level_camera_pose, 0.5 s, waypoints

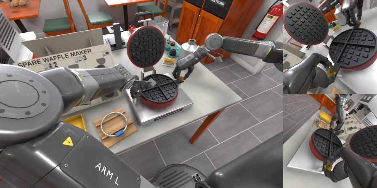R 220 494 525, 0 100 0, -99 0 -14, 20, tips 16 29 124, 24 63 126, 6 65 125, -10 43 56, -22 42 51. L -34 494 416, 0 100 0, -16 0 -99, 20, tips 15 -30 124, 24 -64 125, 6 -65 126, -10 -43 56, -22 -42 51. Base. Camera 1394, 0 77 64, 100 0 0
R555624381500600500401500486020t500500500i500500500m500500500r500500500l500500500 L491623354500600500484500401020t500500500i500500500m500500500r500500500l500500500 B500500500

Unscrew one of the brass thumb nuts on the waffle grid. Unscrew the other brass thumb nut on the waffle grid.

R555623381500600500432500427004t500517494i498490497m500493497 L492624354500600500551500414004t503484495i498509497m500511496
